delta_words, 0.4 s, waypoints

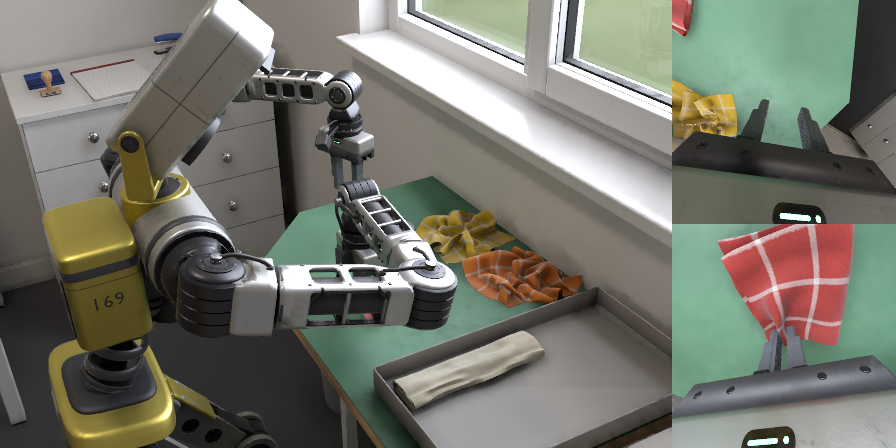R 7 858 1202, 0 100 0, 43 0 -90, 9. L -13 753 1445, 0 100 0, -72 0 70, 42. Base. Camera 875, -3 50 86, 100 5 0

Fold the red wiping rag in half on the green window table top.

R up 3 close 4 L right 0 B500500500
